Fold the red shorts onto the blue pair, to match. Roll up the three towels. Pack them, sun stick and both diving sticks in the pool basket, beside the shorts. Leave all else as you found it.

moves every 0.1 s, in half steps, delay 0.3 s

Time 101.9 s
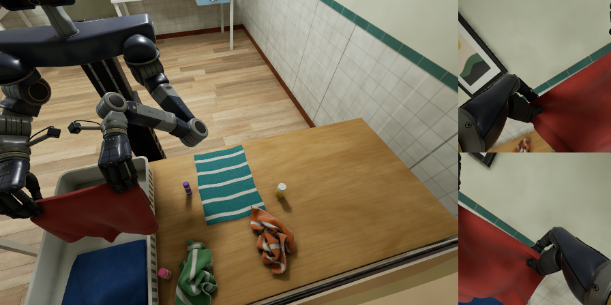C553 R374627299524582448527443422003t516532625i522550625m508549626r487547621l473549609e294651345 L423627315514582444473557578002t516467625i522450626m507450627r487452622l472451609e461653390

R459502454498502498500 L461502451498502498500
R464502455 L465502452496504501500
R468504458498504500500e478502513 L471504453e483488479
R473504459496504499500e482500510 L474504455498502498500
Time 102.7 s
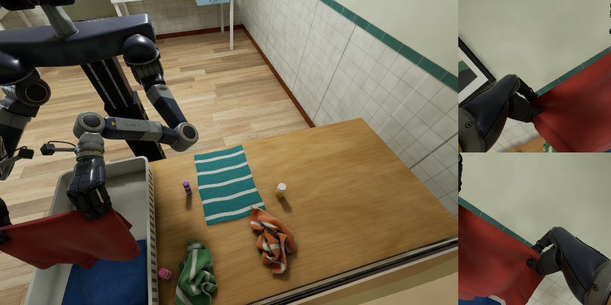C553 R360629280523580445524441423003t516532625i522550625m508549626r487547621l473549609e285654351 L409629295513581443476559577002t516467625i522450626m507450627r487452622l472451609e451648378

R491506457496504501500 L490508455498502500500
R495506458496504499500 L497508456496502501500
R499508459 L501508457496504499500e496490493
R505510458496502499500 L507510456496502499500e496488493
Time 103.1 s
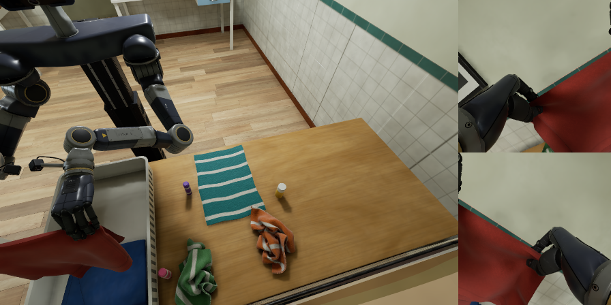C553 R356632269522580444523440423003t516532625i522550625m508549626r487547621l473549609e285654351 L405632283512580441478560577002t516467625i522450626m507450627r487452622l472451609e447646375

R509510457 L509510455496500499500
R510514453496500499500 L510512453496500499500
R511514448494500499500e515490484 L513514448494500499500
R513516448496500499500 L513518448
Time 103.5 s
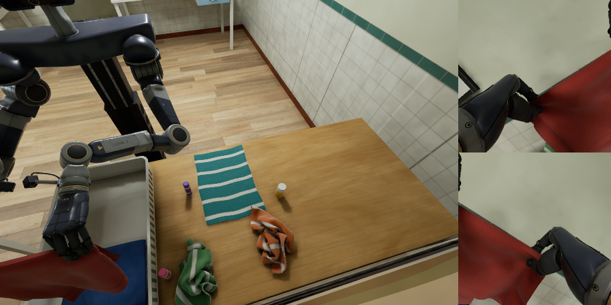C553 R356634259521579442521438424003t516532625i522550625m508549626r487547621l473549609e288653349 L406634272512579439479562576002t516467625i522450626m507450627r487452622l472451609e445644373

R513518448495500497500 L513518448496500499500
R512520452495500497500 L512520452494500499500
R511522457494500499500 L511524459
R511524465 L511524465496500499500
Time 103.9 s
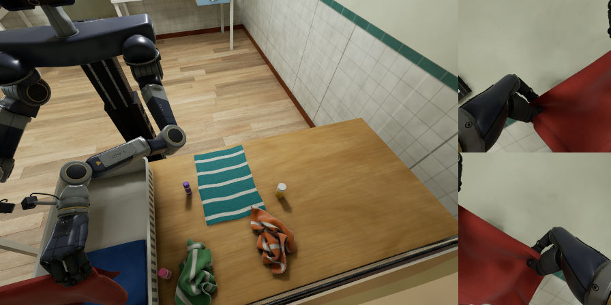C553 R359638246522577440521436426003t516532625i522550625m508549626r487547621l473549609e292651346 L408638260513577437480564574002t516467625i522450626m507450627r487452622l472451609e442643371

R509528474496500499500 L511526473496500499500
R507532478 L508532480
R506538482 L508538482e487498497
R505544485 L507546484498500500500e487500497
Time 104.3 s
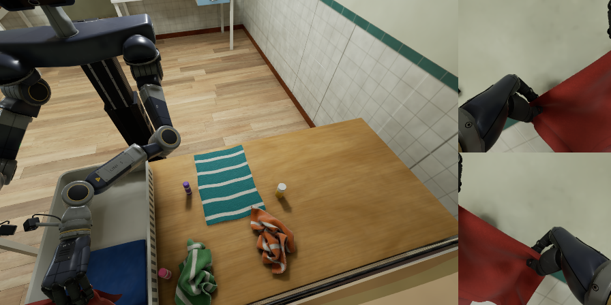C553 R361644236523575438520434428003t516532625i522550625m508549626r487547621l473549609e297651344 L410644250513575435480566572002t516467625i522450626m507450627r487452622l472451609e438642369

R505552487 L505552487
R504556491 L505556493
R503554495 L503554497
R502534500 L502534500
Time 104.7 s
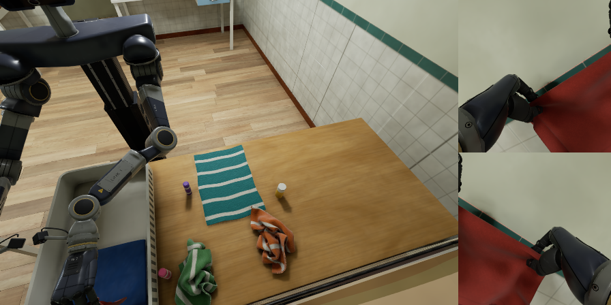C553 R362654231523574437520433428003t516532625i522550625m508549626r487547621l473549609e301653345 L412654245513574434480567572002t516467625i522450626m507450627r487452622l472451609e435643369

hold
L501496506
hold
hold
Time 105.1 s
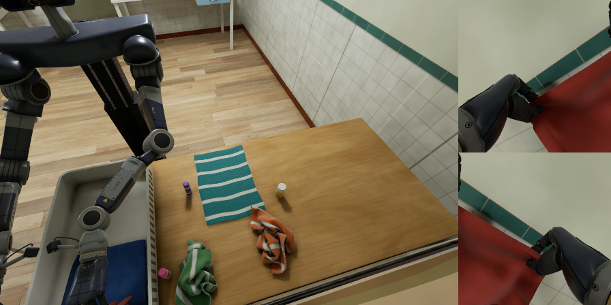C553 R363664230523574437520433428003t516532625i522550625m508549626r487547621l473549609e303656346 L412664243513574434480567572002t516467625i522450626m507450627r487452622l472451609e432645369

R501498504
L501496504
L501494506
hold
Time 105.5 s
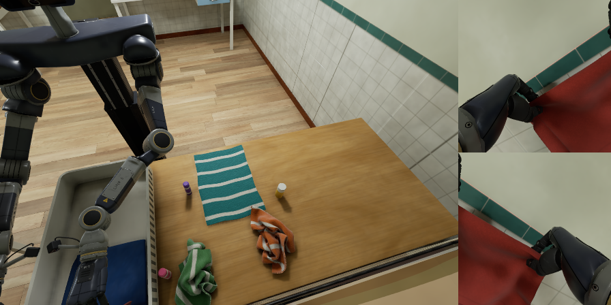C553 R363664230523574437520433428003t516532625i522550625m508549626r487547621l473549609e303656346 L412664243513574434480567572002t516467625i522450626m507450627r487452622l472451609e433645369

hold
hold
hold
hold
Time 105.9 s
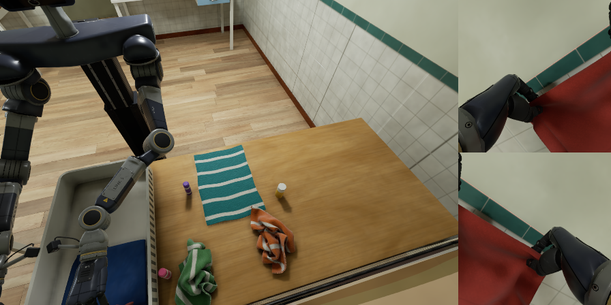C553 R363664230523574437520433428003t516532625i522550625m508549626r487547621l473549609e303656346 L412663244513574434480567572002t516467625i522450626m507450627r487452622l472451609e433645369

hold
hold
hold
hold
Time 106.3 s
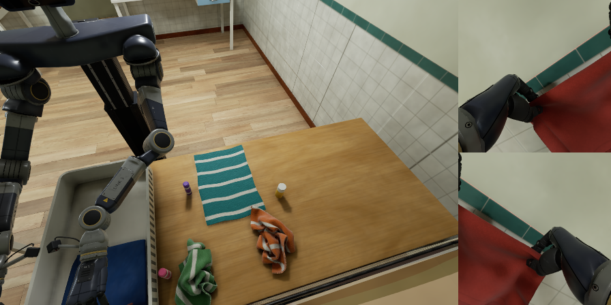C553 R363664230523574437520433428003t516532625i522550625m508549626r487547621l473549609e303656346 L412663244513574434480567572002t516467625i522450626m507450627r487452622l472451609e433645369

hold
hold
hold
hold
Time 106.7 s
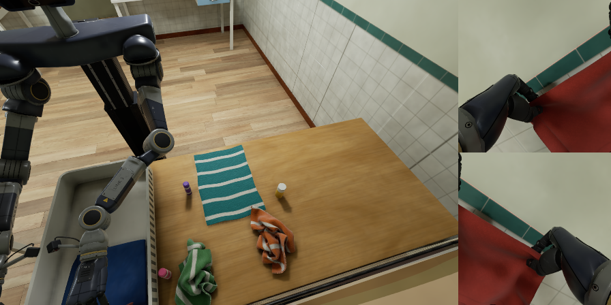C553 R363664230523574437520433428003t516532625i522550625m508549626r487547621l473549609e303656346 L412663244513574434480567572002t516467625i522450626m507450627r487452622l472451609e433645369

hold
hold
hold
hold
